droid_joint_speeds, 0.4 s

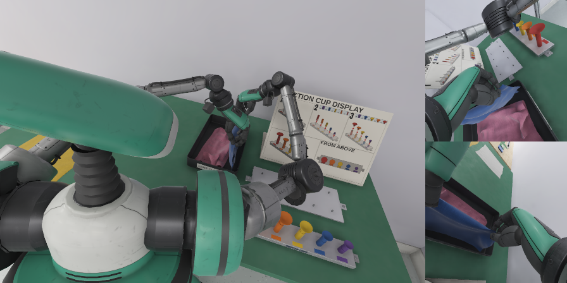R joints 77 60 -34 80 94 -89 -50, 587 -358 140, 15 -5 -99, 46 89 2, 0, tips 17 41 125, 21 58 125, 3 48 127, -13 48 121, -28 49 109. L joints 117 -19 -87 54 123 -66 -39, 412 -297 141, 1 0 -100, 31 95 0, 0, tips 17 -47 122, 21 -62 124, 4 -50 126, -12 -53 121, -28 -55 109. Torso joints 162. Base. Camera -123 -148 619, 74 -10 -67, -4 -99 11

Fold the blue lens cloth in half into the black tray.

[-0.12, -0.02, -0.02, 0.07, -0.03, 0.14, 0.02, 1.00, 0.000, 0.000, 0.000, 0.000, 0.000, 0.000, 0.000, 0.000, 0.000, 0.000, 0.000, 0.000, 0.000, 0.000, 0.000, -0.04, 0.13, -0.14, 0.19, 0.05, 0.14, -0.02, 1.00, 0.000, 0.000, 0.000, 0.000, 0.000, 0.000, 0.000, 0.000, 0.000, 0.000, 0.000, 0.000, 0.000, 0.000, 0.000, 0.000, 0.000, 0.000, 0.000]
